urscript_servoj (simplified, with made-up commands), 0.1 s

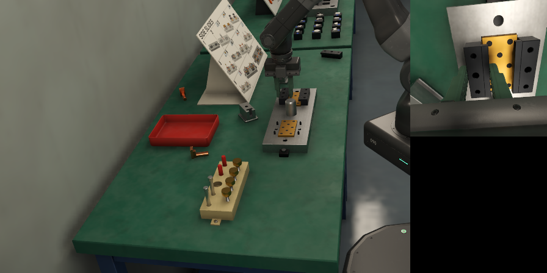R joints 50 37 99 -1 44 -102, 288 -379 56, -1 0 -100, -79 62 0, 30. Torso joints 472. Base. Camera 1015 976 830, -26 -82 -51, -91 38 -15
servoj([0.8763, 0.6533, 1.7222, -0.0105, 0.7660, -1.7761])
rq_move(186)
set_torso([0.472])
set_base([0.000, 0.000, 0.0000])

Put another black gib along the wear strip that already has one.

servoj([0.8759, 0.6567, 1.7235, -0.0103, 0.7602, -1.7756])
rq_move(255)
